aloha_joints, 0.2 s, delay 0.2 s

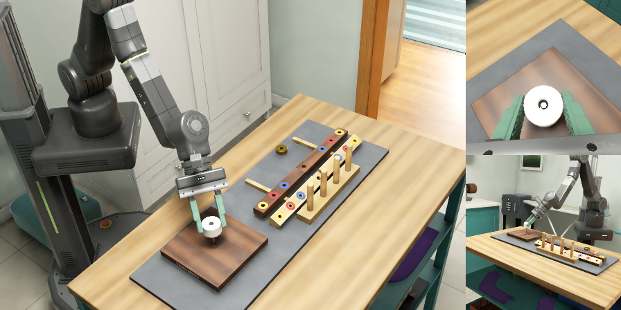R joints 52 46 98 -99 16 -62, 408 -537 103, 15 -65 -74, -98 -22 0, 43. Torso joints 482. Camera 486 -1423 1013, -1 78 -63, 100 -4 -8
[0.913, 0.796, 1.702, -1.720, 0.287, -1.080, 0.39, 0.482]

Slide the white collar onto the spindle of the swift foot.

[0.940, 0.852, 1.702, -1.938, 0.284, -0.877, 0.30, 0.482]
